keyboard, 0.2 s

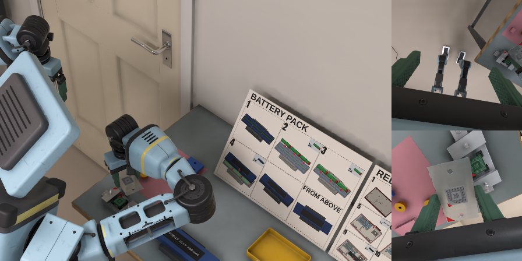R -176 1510 1218, 0 100 0, -87 0 -50, 55. L -404 1282 1349, 0 100 0, 91 0 -42, 110. Base. Camera 2437, 1 73 68, 100 -2 0

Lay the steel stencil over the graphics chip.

R> a8 s15 q6 x4
